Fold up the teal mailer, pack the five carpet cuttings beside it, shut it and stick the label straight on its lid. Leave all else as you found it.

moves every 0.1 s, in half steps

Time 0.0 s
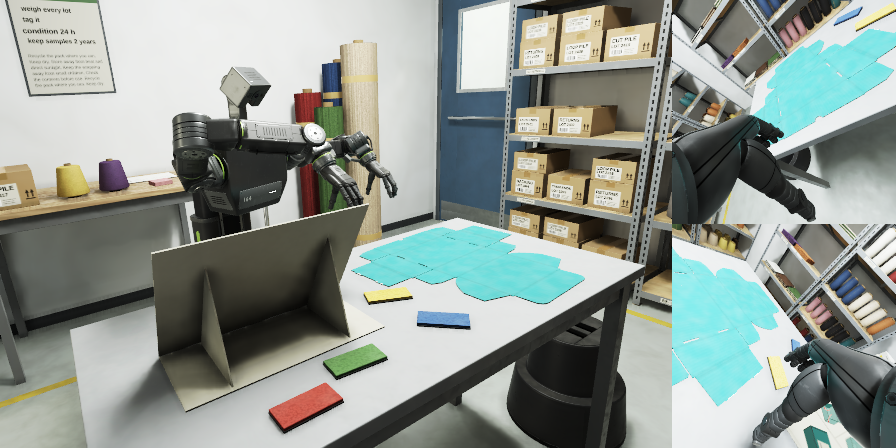C517 R501575523500600500579500439081t513490603i518589604m503590605r489590602l476588586e411522509 L533590623500600500421500561080t513510603i518411604m503410605r489410602l476412586e506557712

R497498501 L497498501
R498496499 L497496501
R498488499e502490501 L497488501e501494498
R498478499e500480500 L497478501e501482498
R496464500e500466500 L497464501e501468498
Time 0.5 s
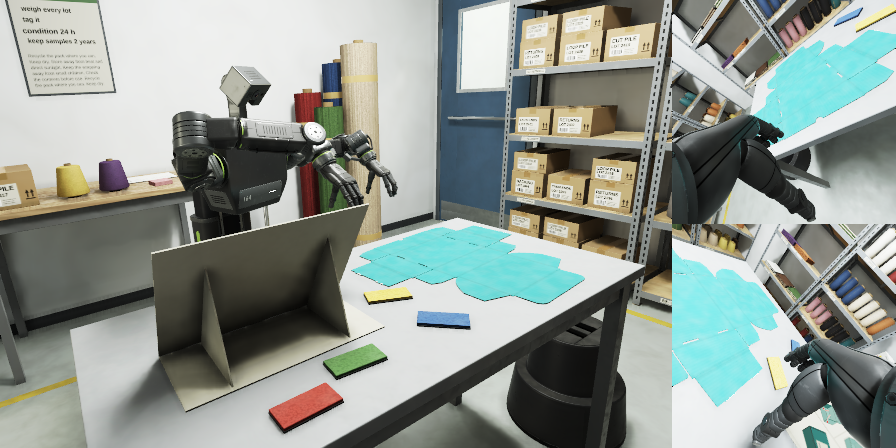C517 R501574523500600500579500439081t513490603i518589604m503590605r489590602l476588586e411521509 L533588623500600500421500561080t513510603i518411604m503410605r489410602l476412586e506556712

R496452500e500456500 L497452501e503460497
R496440500e500448500 L497440501e504458495
R497436501e500444500 L498434499e504454495
R498434499e502442501 L498434499e504452495
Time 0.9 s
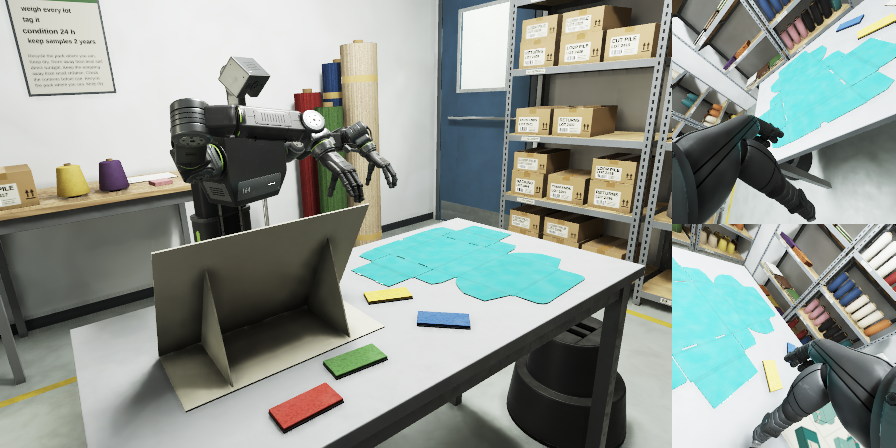C517 R501565523500600500579500439081t513490603i518589604m503590605r489590602l476588586e411513509 L533580623500600500421500561080t513510603i518411604m503410605r489410602l476412586e506549712

R498438499e502442501 L498438499e503448497
R498440499e502442501 L496440500e501446498
R497442501e502444501 L496442500e501446498
R497444501e502446501 L496444500e501448498
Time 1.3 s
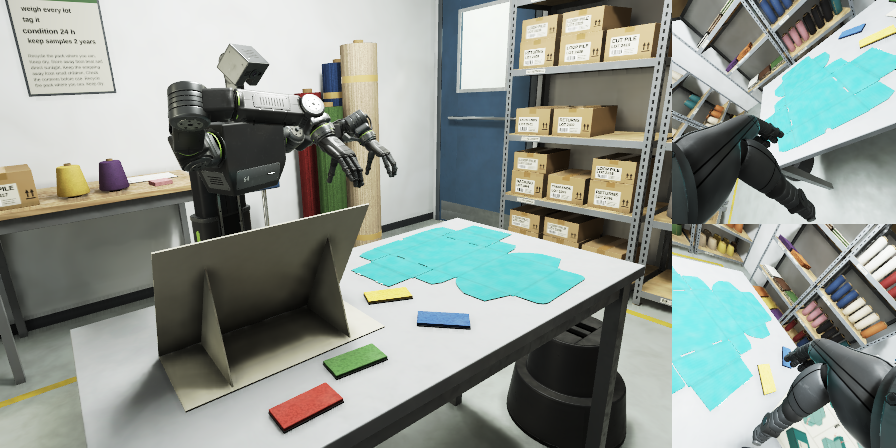C517 R501556523500600500579500439081t513490603i518589604m503590605r489590602l476588586e411504509 L533570623500600500421500561080t513510603i518411604m503410605r489410602l476412586e506540712

R496446500e500448500 L497446501e501450498
R496446500e500448500 L497446501e501452498
R496448500e501448498 L497446501e501452498
R498444499e503446499 L497444501e501448498
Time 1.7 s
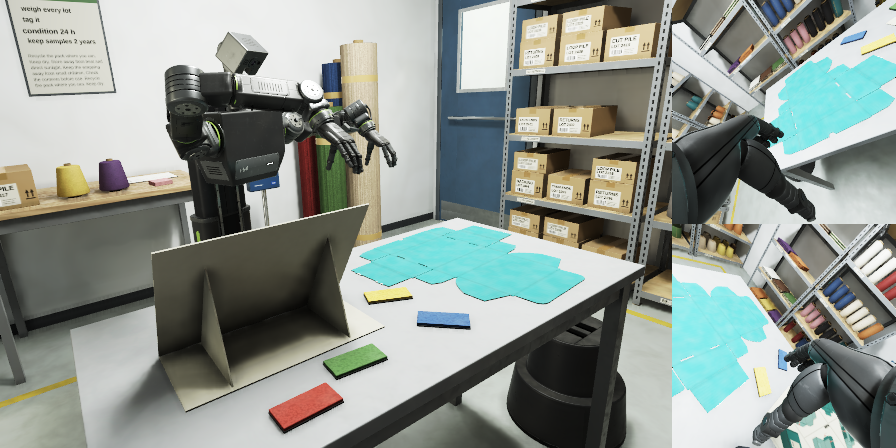C517 R501547523500600500579500439081t513490603i518589604m503590605r489590602l476588586e411495509 L533562623500600500421500561080t513510603i518411604m503410605r489410602l476412586e506531712

R498442499e503444499 L497442501e501446498
R498440499e502442501 L497440501e501444498
R497440501e502442501 L497440501e503446497
R496440500e502444501 L497440501e503448497
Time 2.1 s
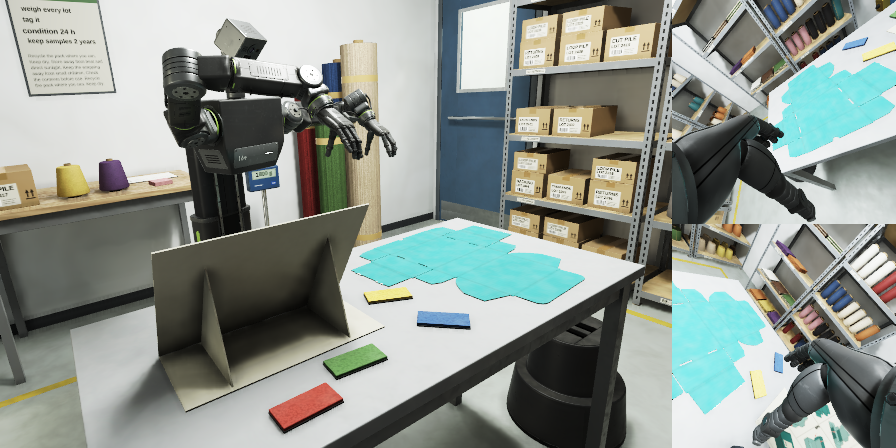C517 R501538523500600500579500439081t513490603i518589604m503590605r489590602l476588586e411486509 L533553623500600500421500561080t513510603i518411604m503410605r489410602l476412586e506522712

R496442500e500444500 L497442501e503448497
R496444500e500446500 L496444500e501448498
R498446499e502448501 L496446500e501450498
R498450499e503450499 L496448500e501452498
